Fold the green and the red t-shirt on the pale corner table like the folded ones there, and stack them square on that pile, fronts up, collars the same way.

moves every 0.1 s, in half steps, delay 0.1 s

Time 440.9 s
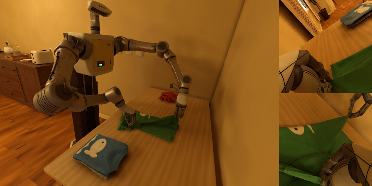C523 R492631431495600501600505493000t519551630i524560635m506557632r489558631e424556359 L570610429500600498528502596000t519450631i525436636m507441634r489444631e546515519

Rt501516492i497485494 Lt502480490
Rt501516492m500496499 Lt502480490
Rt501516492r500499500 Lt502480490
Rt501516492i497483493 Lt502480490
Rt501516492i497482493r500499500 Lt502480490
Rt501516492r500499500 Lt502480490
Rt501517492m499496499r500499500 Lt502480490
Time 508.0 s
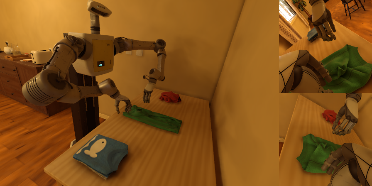C523 R479618446500600500583500556043t514521635i525580635m507581636r488581632e423544354 L523614485500600500536500593016t516466634i525433636m507433635r488433631e548512575

hold
L476502480502502499500t500498500i500502500r500501500
L453506459t501493499i499504499m500502500r500502500
L442508448504502499500t500499500i500501500m499500500
L445510451t500493498i499504499m500503499r500502500
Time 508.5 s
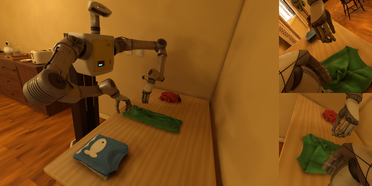C523 R479618446500600500583500556043t514521635i525580635m507581636r488581632e423544354 L518615480500600500537500593011t517462634i525436635m507434635r489434631e550507559

L451512458502502499500t500501500i500500501m500501500
L455514465502504499500t500498500i500501500r500502500
L462514469501504498500t500491497i500505498m500502499
L468516474501502498500t500501501i500502500m500502500r500502500
L476518480501502498500t499500500i500502500m500501500
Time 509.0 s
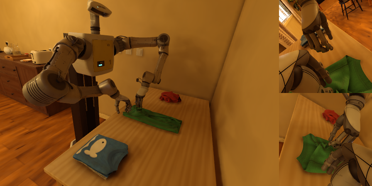C523 R479618446500600500583500556043t514521635i525580635m507581636r488581632e423544354 L507619470501600503539497592003t518456632i524439634m506436634r489436631e548499530

L481520484502502499500t500494498i499504499m500502500
R499498502 L489522489504502499500t500502501i500499500m500501500
L494528493t500496499i500502499
L495532497503500497500t500489496i499507498m500503499
L497532497503500497500t499502500i500499500m500499500
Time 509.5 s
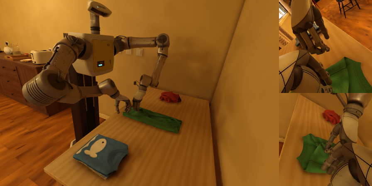C523 R479618446500600500583500556043t514521635i525580635m507581636r488581632e423544354 L503625466502600506540494592001t518456633i524441634m506438635r489437631e546503520

L497526497503500497500t500496499i500501500m500502500
L496520499504500499500t498510502i501494501m500497501r500498500
L499510502504500499500t498510502i501493501m500496501r500496500
L500502506503500497500t498508502i501495501m500497501r500498500
L502496508503500497500t499507501i500495500m500496500r500496500
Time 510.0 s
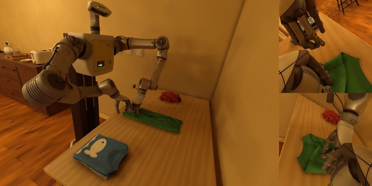C523 R479618446500600500583500556043t514521635i525580635m507581636r488581632e422544354 L503631466504600509540490591010t517462634i525436635m506436635r489435631e544505515

L501494510504502499500t500502500i500498500m500498500r500498500
L503496512504502499500t499505500i500495500m500495500r500495500
L504496513505500496500t500501500i500499500m500499500r500499500
L503496512505500496500t499504500i500496500m500496500r500496500
L501496512t500502500i500499500m500499500r500499500
